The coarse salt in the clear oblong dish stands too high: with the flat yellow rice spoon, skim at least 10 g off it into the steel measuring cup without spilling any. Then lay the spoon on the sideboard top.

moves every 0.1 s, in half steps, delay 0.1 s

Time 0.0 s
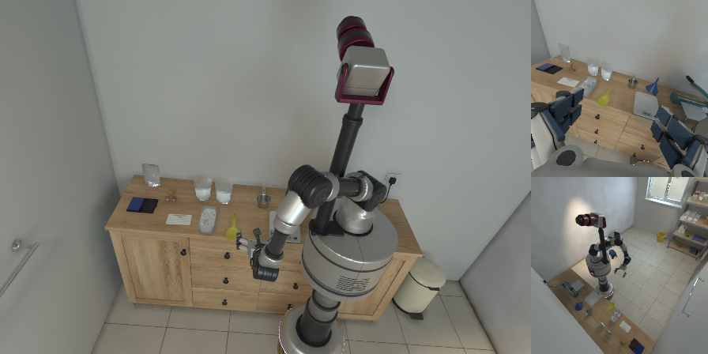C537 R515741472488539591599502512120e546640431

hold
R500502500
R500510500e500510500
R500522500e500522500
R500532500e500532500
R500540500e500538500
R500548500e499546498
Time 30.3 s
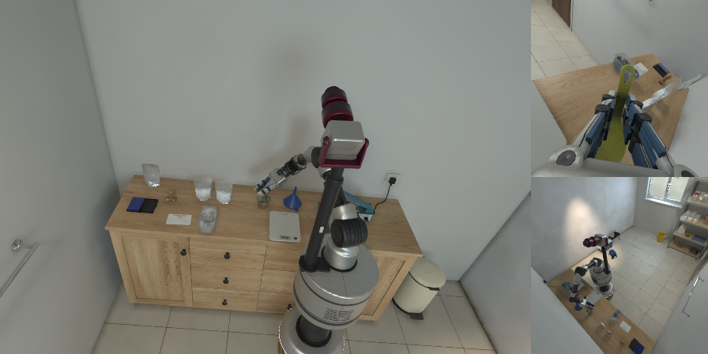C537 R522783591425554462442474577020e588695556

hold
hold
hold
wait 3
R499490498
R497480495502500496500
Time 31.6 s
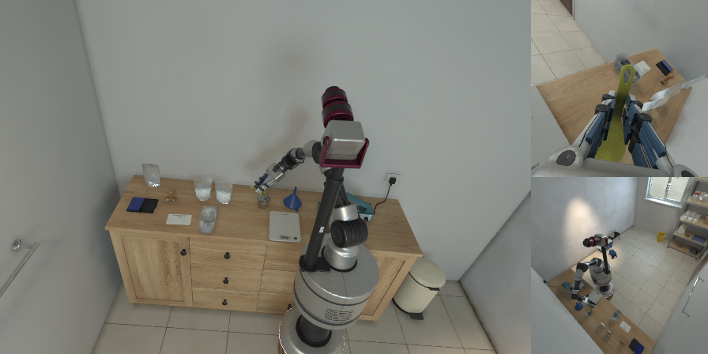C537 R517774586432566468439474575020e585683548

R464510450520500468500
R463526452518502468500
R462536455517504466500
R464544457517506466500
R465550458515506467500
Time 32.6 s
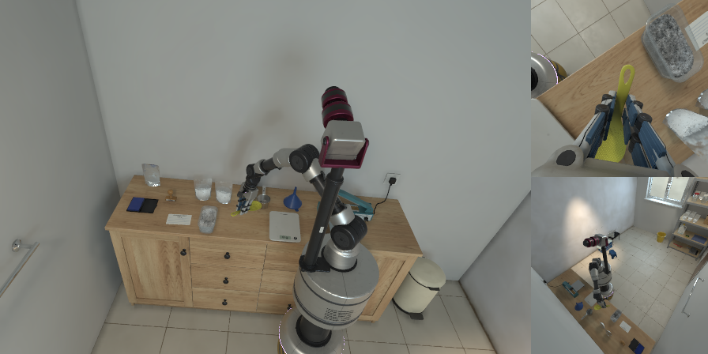C537 R499797564484599495434493575020e559679526

R485586488508508479500
R492570495505506485500
R496550498504504491500
R500530500
R500516500
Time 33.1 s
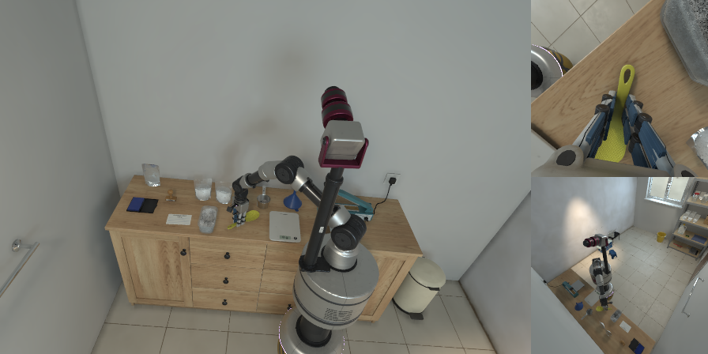C537 R496815562500600500437500578020e546695526

R500508500
R500502500
hold
hold
R500500500500500500516
hold
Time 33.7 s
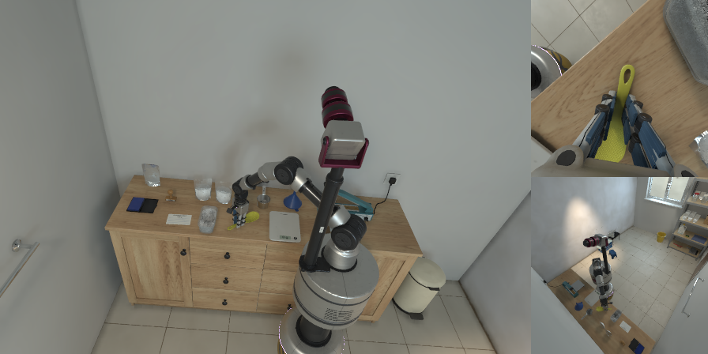C537 R496817562500600501438499578020e545697526

hold
hold
hold
hold
R500500500500500500513
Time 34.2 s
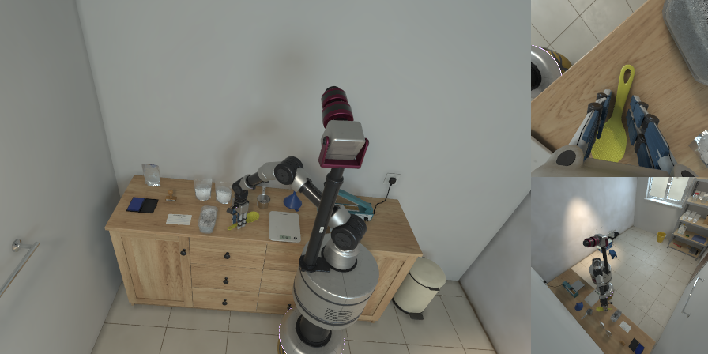C537 R496817562500600500438499578036e545697526

R500492500
R500478500501500502524
R503452498505500508500
R507434496510500515522
R511420491515500521500
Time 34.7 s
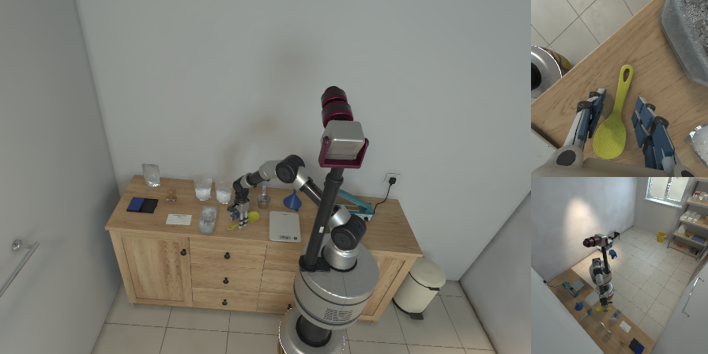C537 R496812562497600502438497578061e547692525

R516420488519500526519
R518430487519500526500
R519446488517500523522
R513466490511500514500
R507480493505500508500
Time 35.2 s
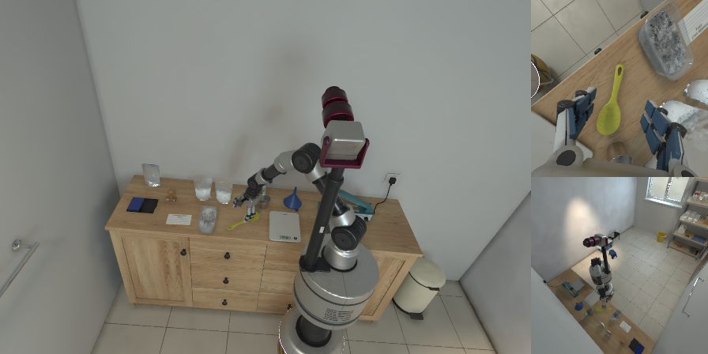C537 R500793559476595518441471575092e560671516

R503492498502500503500
hold
hold
hold
hold
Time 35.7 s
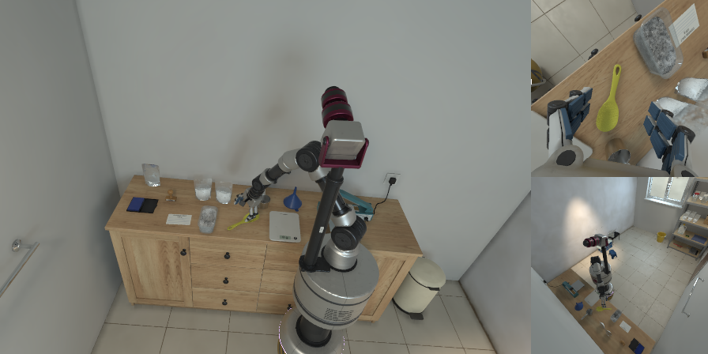C537 R501791558472594520442466575099e563668514

hold
hold
hold
hold
hold
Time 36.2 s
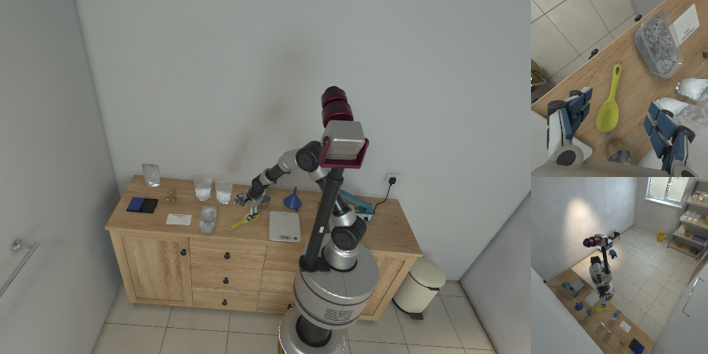C537 R501791558472594520442467575100e563668514

done
